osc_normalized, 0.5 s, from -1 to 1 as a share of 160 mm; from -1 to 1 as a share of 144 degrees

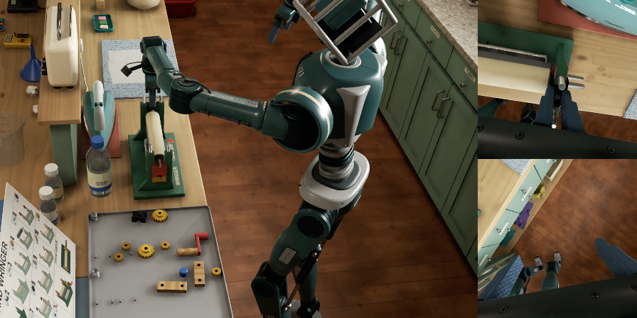R 356 -288 1193, 26 1 -96, 0 -100 -1, 110. L 590 127 1038, 0 -1 -100, 61 -79 0, 12. Base. Camera -415 1521 2286, 33 -68 -65, -86 -50 9

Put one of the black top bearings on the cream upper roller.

[0.000, 0.000, 0.000, 0.000, 0.000, 0.000, -1.00, 0.000, -0.001, -0.074, 0.000, 0.000, 0.000, 1.00, 0.000, 0.000, 0.000]
